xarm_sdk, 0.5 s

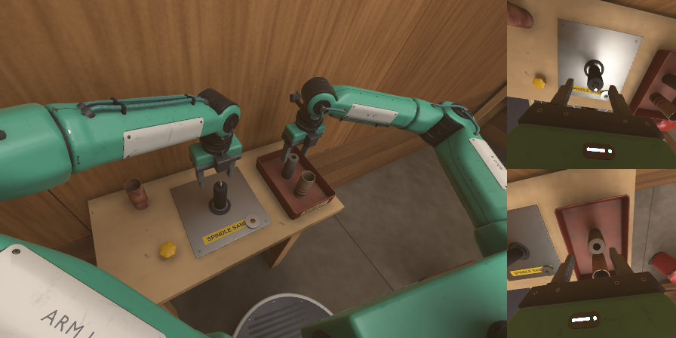R 561 -33 132, 1 0 -100, 21 -98 0, 68. L 512 222 148, 0 0 -100, 20 -98 0, 68. Base. Camera 161 296 638, 57 -28 -77, -30 -95 13
right.set_servo_cartesian([561.0, -33.2, 131.8, 179.7, -0.7, 12.0])
right.set_gripper_position(528)
left.set_servo_cartesian([512.4, 222.2, 148.0, 179.9, -0.1, 11.4])
left.set_gripper_position(528)
base.move(0.0, 0.0, 0.0)

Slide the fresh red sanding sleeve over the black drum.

right.set_servo_cartesian([488.4, 55.7, 128.8, 179.6, -0.6, 12.0])
left.set_servo_cartesian([539.0, 327.0, 176.6, 179.8, 0.0, 11.4])
